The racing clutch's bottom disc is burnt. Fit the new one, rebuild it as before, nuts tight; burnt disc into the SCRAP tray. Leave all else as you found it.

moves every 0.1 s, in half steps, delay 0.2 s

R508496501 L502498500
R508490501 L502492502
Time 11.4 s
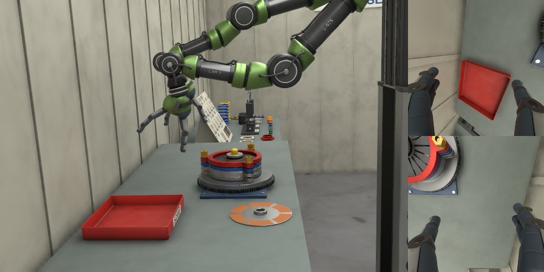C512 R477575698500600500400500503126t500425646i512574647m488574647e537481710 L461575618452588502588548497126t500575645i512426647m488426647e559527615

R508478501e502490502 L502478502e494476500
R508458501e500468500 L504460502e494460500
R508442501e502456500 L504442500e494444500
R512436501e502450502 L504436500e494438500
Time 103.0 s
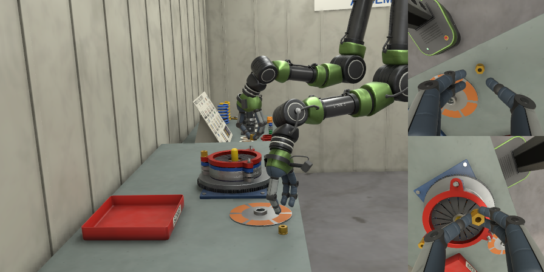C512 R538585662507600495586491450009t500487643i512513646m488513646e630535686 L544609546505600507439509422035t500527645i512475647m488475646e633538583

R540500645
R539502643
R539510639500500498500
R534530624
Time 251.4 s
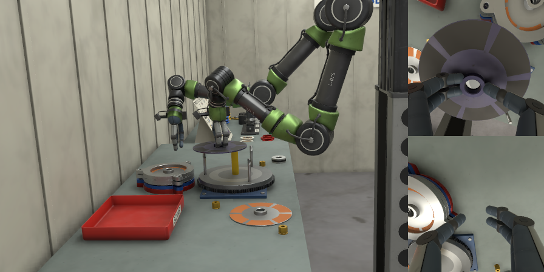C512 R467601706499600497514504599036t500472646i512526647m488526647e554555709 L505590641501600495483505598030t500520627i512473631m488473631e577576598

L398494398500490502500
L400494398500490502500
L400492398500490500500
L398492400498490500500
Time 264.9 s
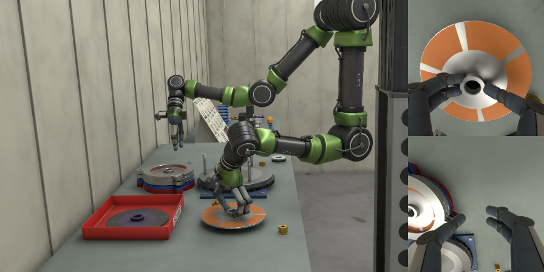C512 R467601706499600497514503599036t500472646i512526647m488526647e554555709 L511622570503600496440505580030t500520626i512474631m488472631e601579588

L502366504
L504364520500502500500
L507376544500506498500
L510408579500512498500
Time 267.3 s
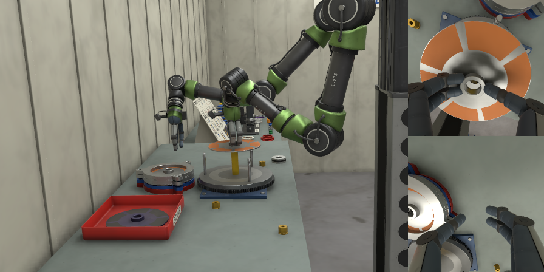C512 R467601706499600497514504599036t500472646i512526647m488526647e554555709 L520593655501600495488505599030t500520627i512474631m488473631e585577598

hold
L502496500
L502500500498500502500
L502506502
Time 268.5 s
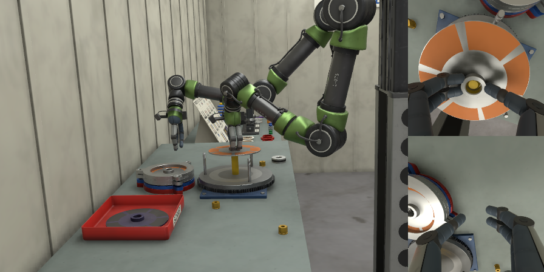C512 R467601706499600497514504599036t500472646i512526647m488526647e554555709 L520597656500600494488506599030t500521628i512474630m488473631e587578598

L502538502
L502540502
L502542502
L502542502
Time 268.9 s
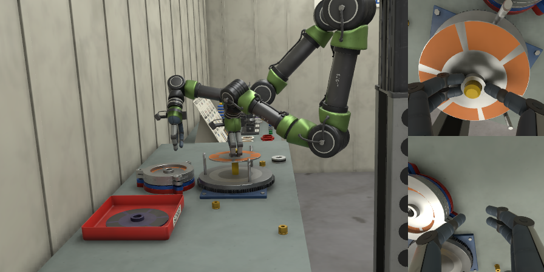C512 R467601706499600497514504599036t500472646i512526647m488526647e554555709 L520603655500600494488506599030t500521628i512474631m488473631e588578596

L502544502
L502544502
L502540502
L502536502
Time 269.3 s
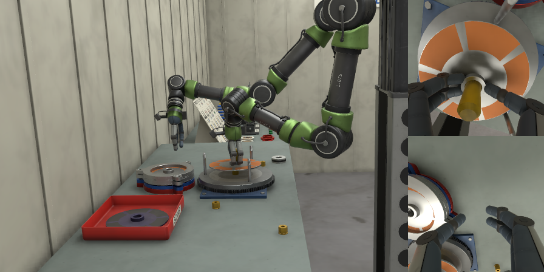C512 R467601706499600497514504599036t500472646i512526647m488526647e554555709 L520611655500600494488506599030t500521628i512474630m488473631e590578595

L502530502
L502524502
hold
L502506502
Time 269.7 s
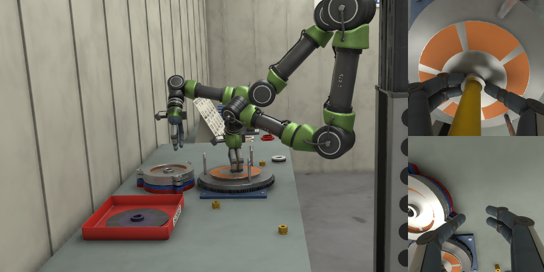C512 R467601706499600497514504599036t500472646i512526647m488526647e554555709 L520617655500600494488506599030t500521628i512474631m488473631e592579594

Lt500483492m500521486
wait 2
L502504500t500492497i500511495m500512494
Lt500501500i500501500m500501500
Lt500502500i500499500m500499500
Lt500503500i500497500m500497500
Lt500504500i500496500m500496500
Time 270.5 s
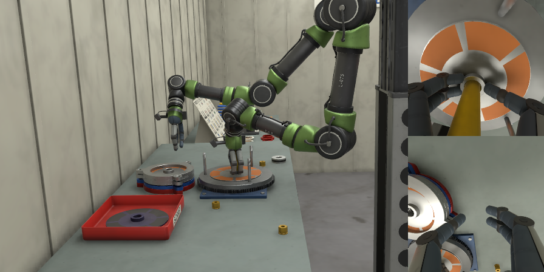C512 R467601706499600497514504599036t500472646i512526647m488526647e554554709 L520618656500600495488505599031t500520627i512473631m488472631e592579594

Lt500509502i500495501m500495502
Lt500511502m500495502
Lt500512503i500499499
L504494498t500510503i500501499
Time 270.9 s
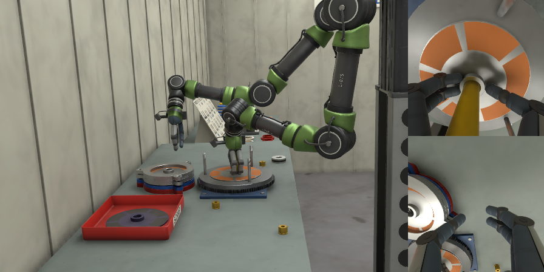C512 R467601706499600497514504599036t500472646i512526647m488526647e554554709 L520618656500600495488505599038t500524627i512469631m488469631e592579594

L504474498t500509503m500497501
L502446498t500505503m500502499
L502416500t500496499i500502499m500503499
L502394500t500490497i500504499m500506499
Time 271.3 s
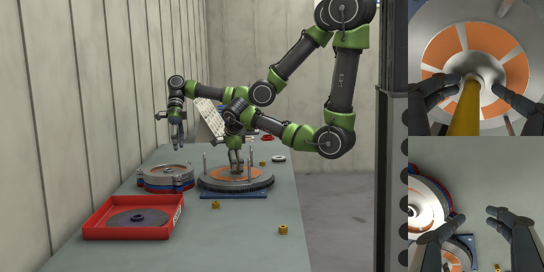C512 R467601706499600497514504599036t500472646i512526647m488526647e554554709 L520617656500600495488505599051t500535629i512468631m488465633e592579594

L504386498500500498500t500496500i500501500m500501500
L502390498t500500501i500499501m500501499
L502404498i500498500
L502430498
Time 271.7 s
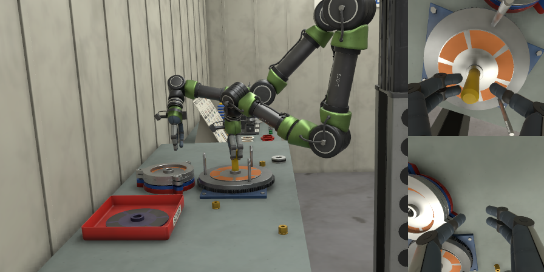C512 R467601706499600497514504599036t500472646i512526647m488526647e554555709 L520602656500600494488505599043t500530628i512471630m488469632e588578596

L504458498m500500499
hold
hold
hold
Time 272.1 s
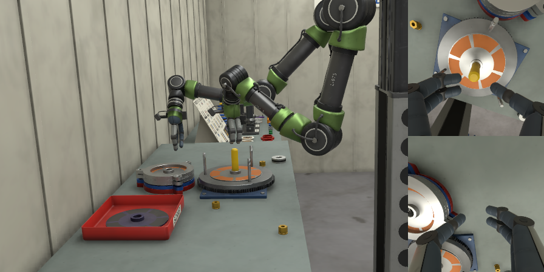C512 R467601706499600496514504599036t500472646i512526647m488526647e554554709 L520590656500600494488506599046t500532630i512469630m488469631e584577600

hold
Li500500501
Lt500506506i500495506m500495506
Lt500520514i500482514m500481514
Lt500534515i500467515m500467515
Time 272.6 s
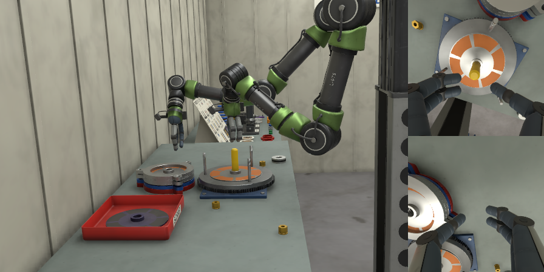C512 R467601706499600497514504599036t500472646i512526647m488526647e554555709 L520589656501600494488506599046t500532630i512469631m488469631e583577600

Lt500533510i500464510m500464510
Li500476503m500476503
Lt500512500i500489500m500489500
Lt500505499
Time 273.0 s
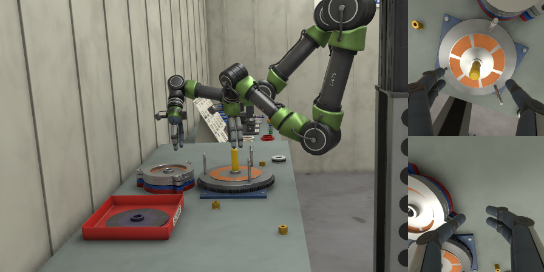C512 R467601706499600497514504599036t500472646i512526647m488526647e554555709 L520589656501600494488506599119t500567646i512432647m488432647e583577600

Li500499500
L498500498t500497500i500504500m500504500
L484498495t500489500i500512500m500512500
L467498493502502500500t500489500
L453498490502504500500t500490499i500510499m500510499
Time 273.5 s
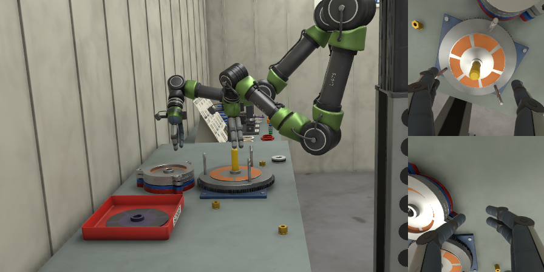C512 R467601706499600497514504599036t500472646i512526647m488526647e554555709 L520589656501600494488506599126t500574646i512427647m488427647e583577600

L447498488502506502500t500490499i500510499m500510499
L445500486504506502500t500489500i500511500m500511500
L443500486504506502500t500488500i500511500m500512500
L443500486504506502500t500488500i500512500m500512500
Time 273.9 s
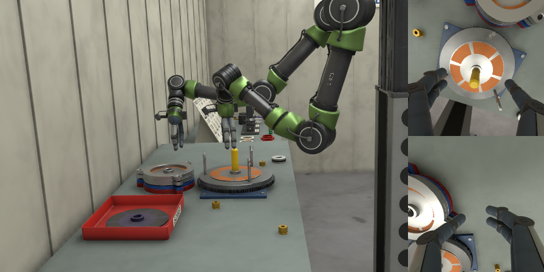C512 R467601706499600497514504599036t500472646i512526647m488526647e554554709 L513589655501600495490505599102t500560646i512442647m488442647e579576601

L443498486504508502500t500489500i500511500m500512500
L445498486t500488500i500512500m500512500
L445498486504506500500t500488500i500512500m500512500
L445498486504506500500t500488500i500512500m500512500
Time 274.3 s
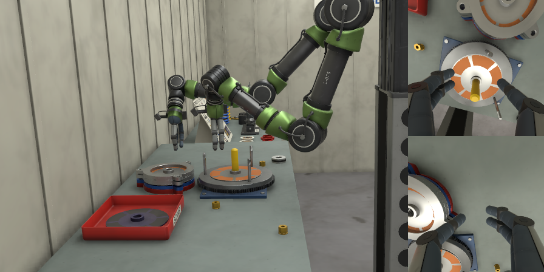C512 R467601706499600497514504599036t500472646i512526647m488526647e554555709 L504589653500600497493503600073t500546646i512455647m488456647e573574602

L443498486504508500500t500489500i500512500m500511500
L443498486504508502500t500491498i500507499m500507499
L443498488504508502500t500497500i500503500m500503500
L445500486504506502500t500492498i500506499m500506499
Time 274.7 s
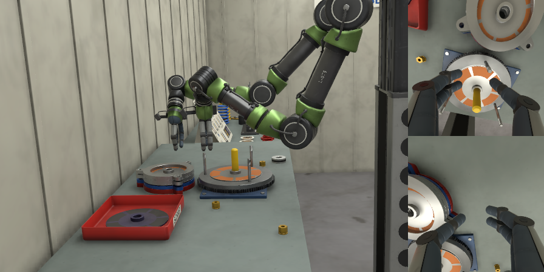C512 R467601706499600497514504599036t500472646i512526647m488526647e554555709 L495589651500600499497501600046t500532646i512469647m488469647e567571603

L445500486504506500500t500482494i500514496m500514496
L445498486504506500500t500496499i500504499m500503499
L445498486504506502500t500506502i500497501m500496501
L443498486504506502500
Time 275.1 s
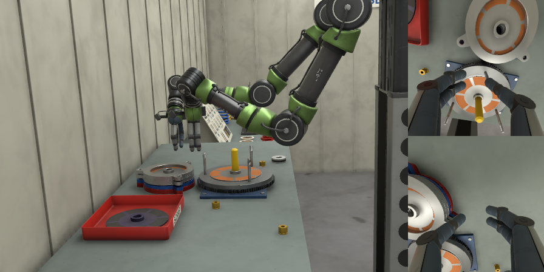C512 R467601706499600497514504599036t500472646i512526647m488526647e554555709 L485589649500600501501499600027t500521643i512477645m488478645e560568603

L445498486504506502500
L445500486504508500500
L445502486
L445506488504508500500
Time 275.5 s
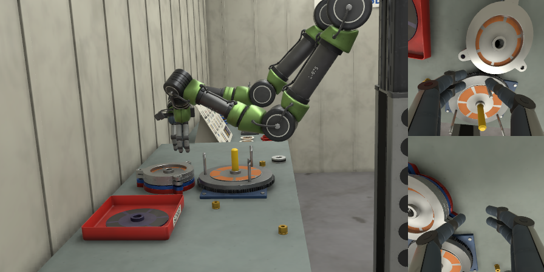C512 R467601706499600497514504599036t500472646i512526647m488526647e554555709 L476589647500600504504496600035t500526645i512475646m488474646e553564603

L447510488
L449518488504506502500
R502498496 L453526490504506502500
R500504474496500500500 L461536491504508502500
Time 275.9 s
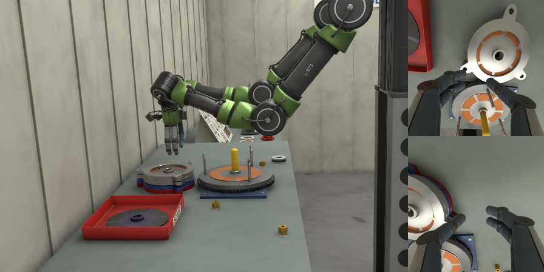C512 R467601706499600497514504599036t500472646i512526647m488526647e554555709 L467590645501600505508494600036t500527645i512475646m488474646e545560603

R496512448494500500500 L469544490
R491522416492500501500 L477550492502506500500
R488526395492500501500 L486554495502504500500
R488526393 L492556497
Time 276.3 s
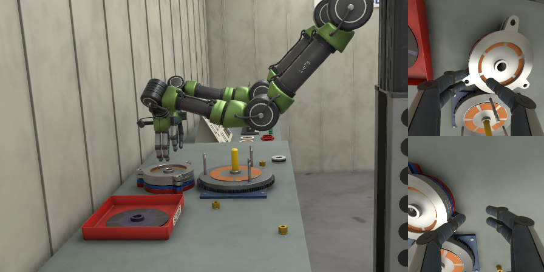C512 R466602703499600495514505599036t500473646i512526647m488526647e554555708 L460596644501600507512493599036t500527645i512475646m488474646e541556602

R489524407 L498554498
R493514436 L500538498
L502520500
R501502488
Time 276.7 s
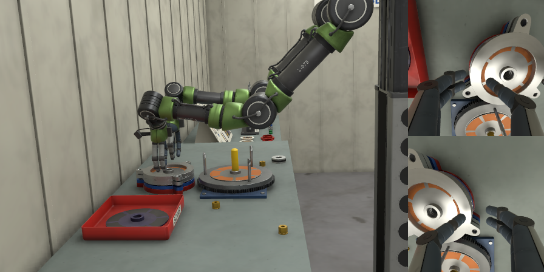C512 R464606689499600492514508599036t500473646i512526647m488526647e554555702 L458604643502600508514492599036t500527645i512475646m488474646e539554602

hold
hold
hold
R502508500 L502508500
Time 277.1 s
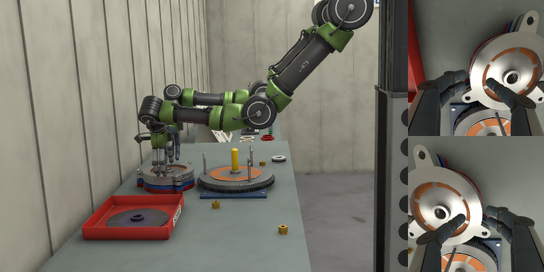C512 R463607683499600492514508599036t500473646i512526647m488526647e553555700 L457607643501600508514492599036t500527645i512475646m488474646e539555602

R500516500498500500500 L502518500
R500522500 L502522500
R500522500 L502522500
R502522500 L502522500
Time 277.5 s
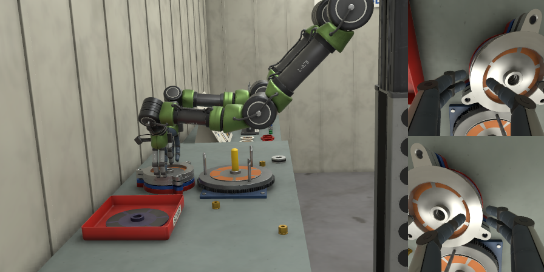C512 R463609683499600491514509599036t500473646i512526647m488526647e553555701 L457609643501600508514492599036t500527645i512475646m488474646e539555602

R502520500 L502522500
R504514500
R504508500
L504506500
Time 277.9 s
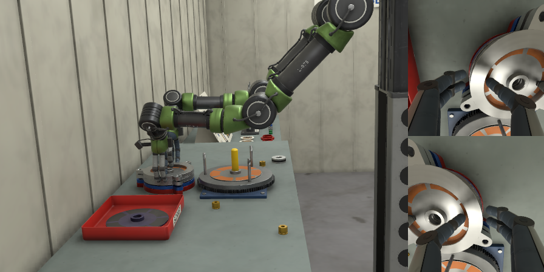C512 R463613683499600491514510599036t500473646i512526647m488526647e553554701 L457613643501600508514492599035t500526645i512475646m488474646e539554602

L504506500500500500500
hold
Lt500501501
Rt500504500i500495500m500495500 Lt500497501i500504500m500503500
Rt500505500m500494500 Lm500504500
Ri500495500m500494500 Lt500496500i500504500
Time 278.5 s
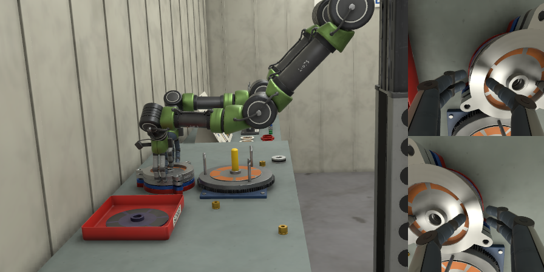C512 R463613683498599490514510599036t500473645i512526647m488526647e553554701 L457613643501600509514491599035t500526645i512475646m488474646e539554602

Rt500505500i500495500m500494500 Lt500495500i500504500m500504500
Rt500506500i500495500m500494500 Li500504500m500504500
Ri500495500m500497500 Lt500495500i500504500m500504500
Rt500506499i500499499m500500499 Lt500494499i500504500m500504500
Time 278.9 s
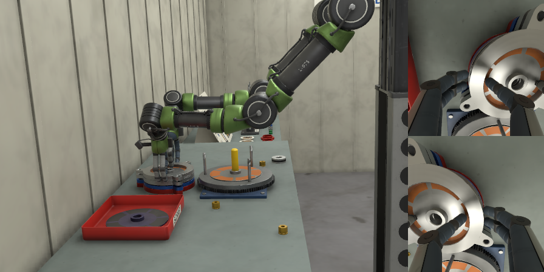C512 R463613683498599490514510598028t500475646i512520647m488520647e553554701 L457613643501600510514490599030t500525646i512479646m488478646e539554602

Rt500506499m500500499 Li500504500m500504500
Rt500506499 Lt500494499i500499500m500504500
Lt500495500i500499500m500499500
Rt500505500i500500501
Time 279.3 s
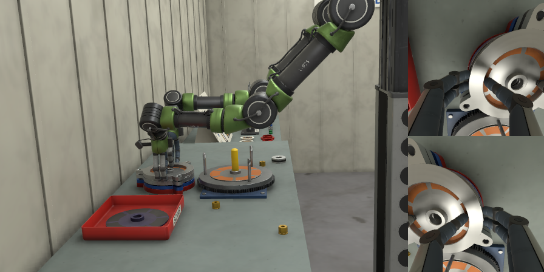C512 R463612683498599490514510598024t500478646i512519647m488519647e553554701 L457613643501600510514490599024t500523645i512482647m488482646e539554602

Rt500505500i500500501 Lt500495500
Rt500505500i500501500 Lt500495500
Rt500506500i500500499 Lt500494500
hold
Rt500508497i500494498m500494498 Lt500496499
Rt500521490i500483495m500483494 Lt500485494i500510497m500510497
Rt500532481i500474489m500474488 Lt500473486i500520492m500520492
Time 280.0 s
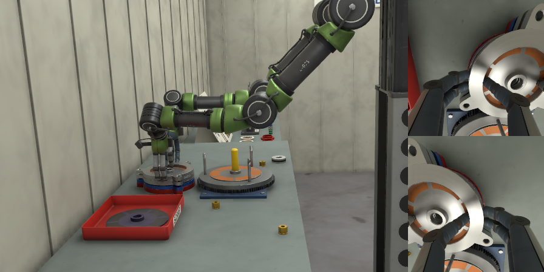C512 R463612683498599490514511598022t500481646i512520646m488519647e553554701 L457612644501600510514490599022t500520646i512481647m488481646e539554602

Rt500534479i500473488m500472487 Lt500465479i500528487m500527488
Rt500533480m500473487
Lt500467481
hold
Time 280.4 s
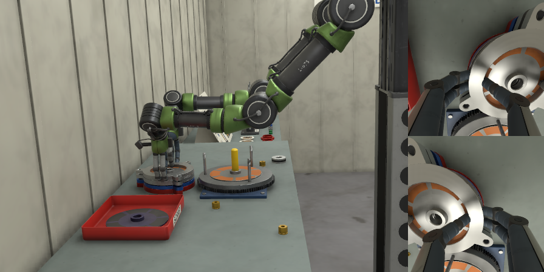C512 R463613683498599490514510599017t500483644i512517646m488517646e553554701 L457613644501600510514490599017t500517644i512484646m488483646e539554602

hold
R504498504 L502498496
R504488504502500500500 L502488496
R504478502506500500500 L502478496494500500500
R504468500512500499500 L502468498490500503500
R504454498518500499500 L504454502484500503500
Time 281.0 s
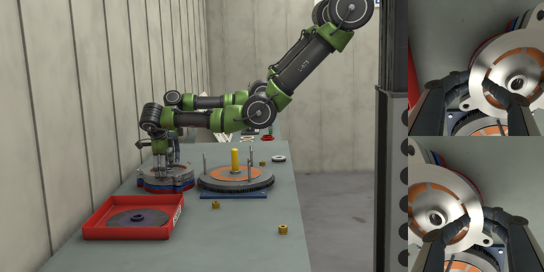C512 R463613683499600491514510599016t500483644i512517646m488517646e553554701 L457613644501600509514491599017t500517644i512484646m488484646e539554602

R504444496520500498500 L506444504480500504500
R504432498516500499500 L504432502482500503500
R504420498510500499500 L504420500
R512400499506500500500t500531482i500472486 L512400499t500469482i500528486m500527487
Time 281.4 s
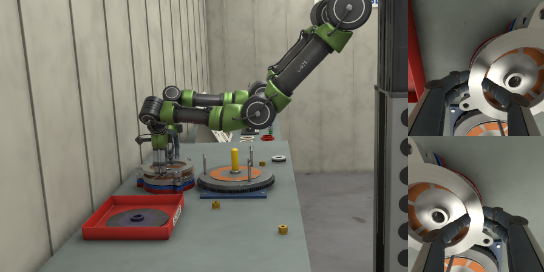C512 R463608682500600498514502599016t500484644i512517646m488517646e553555699 L458608644501600502514498599016t500516644i512483646m488483646e540555604

R526390498 L528390496
R562406493 L561404489
R597434486 L597432484
R625464482 L623462480
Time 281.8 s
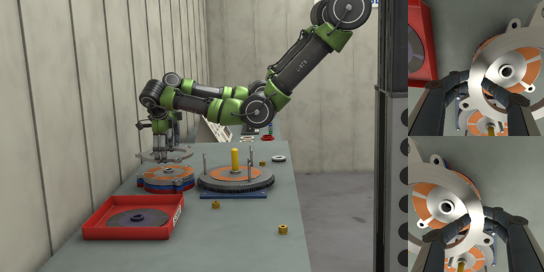C512 R464595682500600503514497599016t500485644i512518646m488517646e553554697 L459595644500600497514503599016t500516644i512483647m488483646e540554605

R637482481 L635480479t500470483m500527486
R641490481 L639490477
R639494481 L639494477
R639496481 L639496477
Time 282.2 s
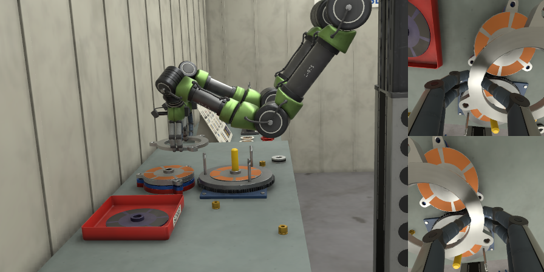C512 R481587680500600503514497599016t500484644i512518646m488517646e564563696 L475587642499600497514503599016t500516644i512483647m488483646e551563603

R639496481t500530483m500472486 L639496477
R637496481 L637496479
R629498482 L629496480
R607504486 L607502484
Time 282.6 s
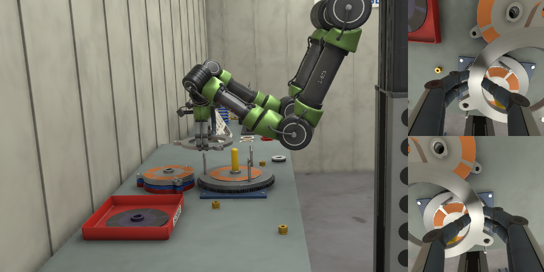C512 R502587677500600503514497599016t500484644i512518646m488517646e581572696 L496587638499600497514503599016t500516644i512483647m488483646e567572599

R581512490 L581510486t500470484i500529485
R552522492 L549522490
R526528496 L526528494
R512524499 L512522497
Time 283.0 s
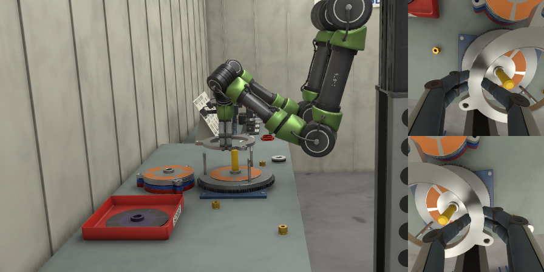C512 R520588674500600503514497599016t500484644i512518646m488517646e596577695 L514588636499600497514503599016t500516644i512483647m488483646e582577595

hold
L504502500
hold
hold
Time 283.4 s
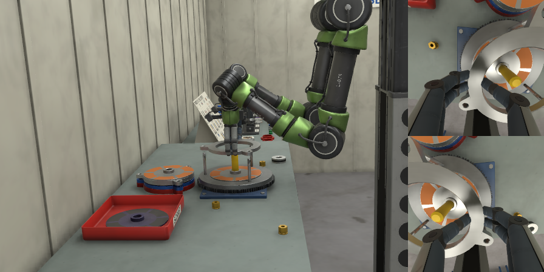C512 R523592673500600503514497599016t500484644i512518646m488517646e601578696 L517592635500600497514503599016t500516644i512483647m488483646e586578593

Rt500530484i500471485 Lt500471485m500528486
hold
R502502502 L502500500498500502500
R502506502500500502500 L504506500
R504512502 L504512500
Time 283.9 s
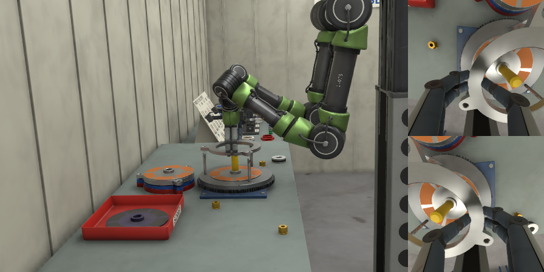C512 R523592674500600503514497599016t500484644i512518646m488517646e601578696 L518593635500600497514503599016t500516644i512483647m488483646e586578593

R504514500 L504514498500500502500
R504516500 L502514498
R502516500 L502514498
R500516500 L500516498
